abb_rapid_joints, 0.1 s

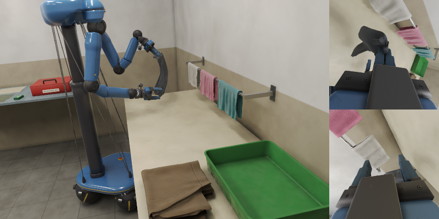R joints -29 -22 94 -111 -20 -131, 462 -87 147, 97 17 -18, -23 36 -91, 70. L joints -16 12 139 7 -108 47, 503 67 421, 62 -30 -73, 25 -80 54, 7. Torso joints 787. Base. Camera 159 -1850 702, 17 92 -36, 97 -21 -7
T_ROB_R: MoveAbsJ [-28.7,-21.9,93.8,-111.2,-19.9,-131.2], vmax, fine, tool0;
T_ROB_R: g_MoveTo 69.8;
T_ROB_L: MoveAbsJ [-15.9,11.9,139.1,7.3,-107.9,46.8], vmax, fine, tool0;
T_ROB_L: g_MoveTo 6.8;
Set_torso [786.9];
Set_base [0.0,0.0,0.0];

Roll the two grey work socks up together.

T_ROB_R: MoveAbsJ [-27.3,-21.9,93.4,-116.5,-17.6,-134.4], vmax, fine, tool0;
T_ROB_L: MoveAbsJ [-17.6,12.6,138.1,6.1,-107.5,48.1], vmax, fine, tool0;
T_ROB_L: g_MoveTo 0.0;
